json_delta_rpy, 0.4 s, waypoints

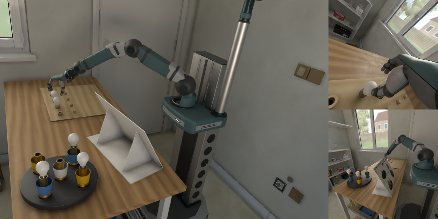R 627 -530 130, 15 -14 -98, 70 -68 20, 58, tips 15 10 125, 21 83 126, 4 84 126. Base. Camera 878 967 796, -53 -73 -44, -84 52 14

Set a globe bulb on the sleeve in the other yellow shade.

{"arm": {"position": {"x": -4.0, "y": -5.8, "z": -58.4}, "rotation": {"roll": -0.1, "pitch": -0.1, "yaw": -0.3}, "grip": 0.60, "thumb": {"thumb_x": 0.1, "thumb_y": 0.1, "thumb_z": 0.0}, "index": {"index_x": 0.0, "index_y": -0.2, "index_z": 0.0}, "middle": {"middle_x": 0.1, "middle_y": 0.7, "middle_z": -0.1}}}
